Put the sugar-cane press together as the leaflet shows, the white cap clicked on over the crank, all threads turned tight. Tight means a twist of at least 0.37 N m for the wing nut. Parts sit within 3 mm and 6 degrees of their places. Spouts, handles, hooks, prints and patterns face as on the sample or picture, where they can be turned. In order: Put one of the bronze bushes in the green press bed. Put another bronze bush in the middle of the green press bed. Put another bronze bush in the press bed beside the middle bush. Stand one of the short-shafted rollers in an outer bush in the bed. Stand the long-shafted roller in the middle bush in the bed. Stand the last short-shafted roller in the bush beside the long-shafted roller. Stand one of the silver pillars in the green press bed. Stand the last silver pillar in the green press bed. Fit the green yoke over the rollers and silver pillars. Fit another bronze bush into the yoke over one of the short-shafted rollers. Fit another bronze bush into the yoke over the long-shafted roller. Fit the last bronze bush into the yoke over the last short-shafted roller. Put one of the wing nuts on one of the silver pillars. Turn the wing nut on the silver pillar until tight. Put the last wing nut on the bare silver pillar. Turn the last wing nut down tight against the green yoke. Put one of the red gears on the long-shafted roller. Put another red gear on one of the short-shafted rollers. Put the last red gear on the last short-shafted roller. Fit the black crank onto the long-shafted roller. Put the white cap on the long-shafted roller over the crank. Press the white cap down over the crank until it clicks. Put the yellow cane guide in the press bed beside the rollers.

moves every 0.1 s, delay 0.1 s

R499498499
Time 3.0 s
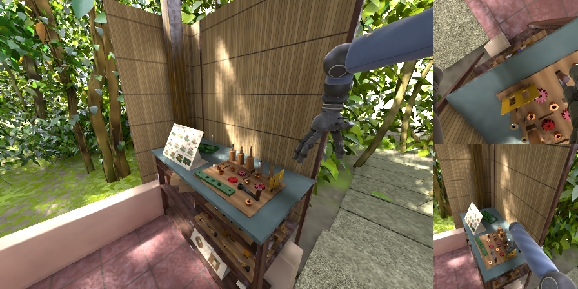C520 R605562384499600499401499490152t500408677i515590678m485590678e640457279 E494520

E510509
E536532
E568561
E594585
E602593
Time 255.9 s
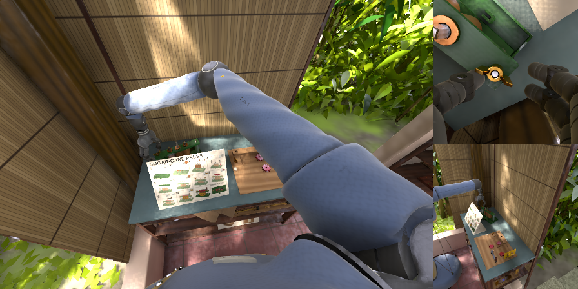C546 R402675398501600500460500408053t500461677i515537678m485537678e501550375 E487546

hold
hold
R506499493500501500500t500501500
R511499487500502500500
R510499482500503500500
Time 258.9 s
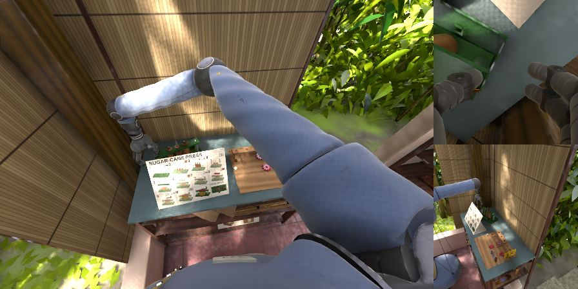C546 R397674388502600499439501421054t500460677i515537678m485537678e496548373 E487546

R488499517500502501500
R495499519500502501500
R504499520501502500500
R510499518501502500500t500498501
R514499512500502500500t500497501
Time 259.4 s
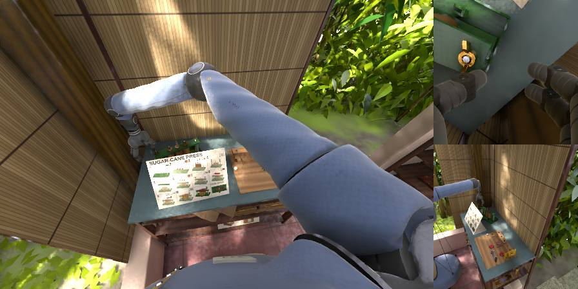C546 R392674396502600499435500424050t500465676i515537678m485537678e490550370 E487546

R515499507500502500500t500496501
R513499502
R511499498500501500500t500496501
R509499497e505498503
R506499497500501500500e502498502
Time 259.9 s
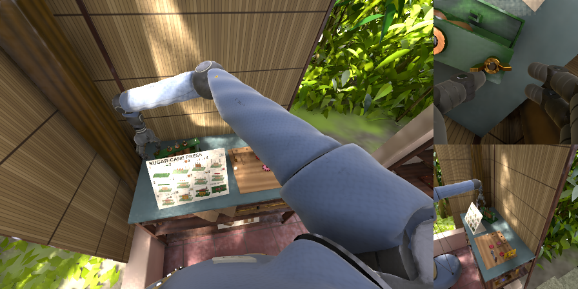C546 R399674400501600499433500426052t500462677i515537678m485537678e496550373 E487546

R503499497t500498500e500501501
R502500497e499504500
Re498504500
Rt500500499
hold
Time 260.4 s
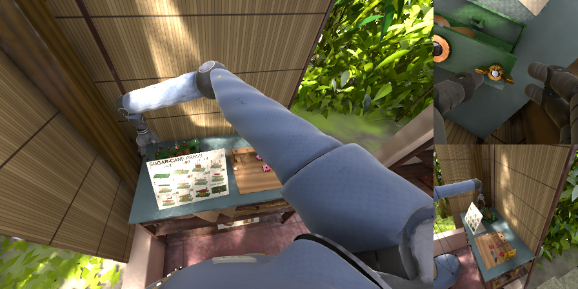C546 R400676400501600499433500426054t500460677i515537678m485537678e498550373 E487546

Rt500501500
Rt500504500i500495500m500496500
R501499499501500501500t500512500i500488500m500488500
R501499500t500512500i500488500m500488500
R502500501t500512500i500493500m500489500
R501500501t500506500i500494500
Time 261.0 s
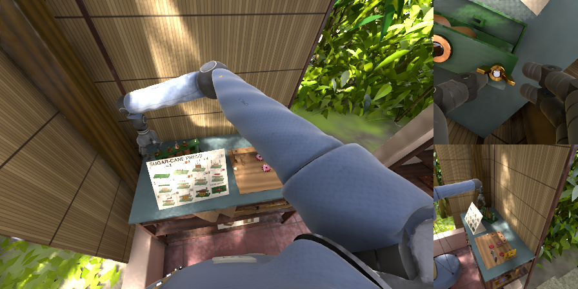C546 R401676400500600500433500426038t500468677i515528678m485528678e499550374 E487546

R501500501t500506500
R501500500t500503499i500498499m500499499
R501500501t500505498i500498499m500498499
R501500501t500503500i500499500m500499500
R501499501t500503500m500500501
